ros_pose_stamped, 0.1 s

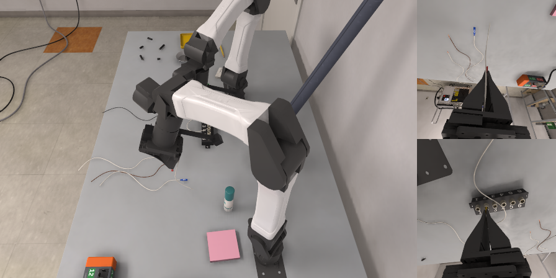R 171 -157 54, 8 0 -100, 6 100 0, 2. L 290 98 130, 32 2 -95, 9 99 6, 2. Camera 236 588 796, -5 -65 -76, -100 8 0
right_pose: {position: {x: 0.1711, y: -0.1566, z: 0.0543}, orientation: {x: 0.032, y: 0.999, z: 0.001, w: 0.041}}
right_gripper: {position: 0.0022}
left_pose: {position: {x: 0.2905, y: 0.0977, z: 0.1295}, orientation: {x: 0.051, y: 0.985, z: 0.020, w: 0.161}}
left_gripper: {position: 0.0022}

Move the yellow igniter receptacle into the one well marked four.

right_pose: {position: {x: 0.1749, y: -0.1528, z: 0.0652}, orientation: {x: 0.033, y: 0.998, z: 0.011, w: 0.051}}
right_gripper: {position: 0.0000}
left_pose: {position: {x: 0.2905, y: 0.0976, z: 0.1296}, orientation: {x: 0.051, y: 0.985, z: 0.020, w: 0.161}}
left_gripper: {position: 0.0000}
